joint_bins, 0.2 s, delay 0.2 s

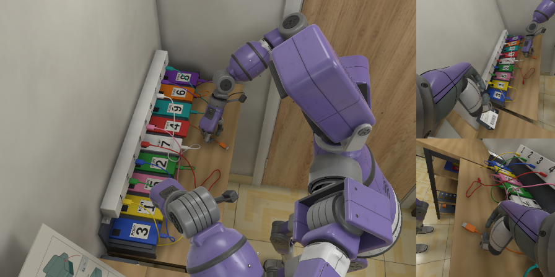R joints 88 73 -102 107 106 -37 -41, 377 -247 880, -14 2 -99, 49 87 -5, 5, tips 18 33 106, 18 62 108, 6 43 74, -10 40 66. L joints 139 74 -85 115 113 -80 2, 391 234 1265, 0 0 -100, -71 70 0, 5, tips 17 -32 106, 18 -62 108, 6 -43 74, -10 -41 66. Torso joints 490. Base. Camera 256 595 2078, 10 -57 -82, -98 -17 0

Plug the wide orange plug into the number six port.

124 126 127 127 126 133 128 13 128 128 128 128 128 128 128 128 128 128 128 128 128 128 128 128 128 128 128 13 128 128 128 128 128 128 128 128 128 128 128 128 128 128 128 128
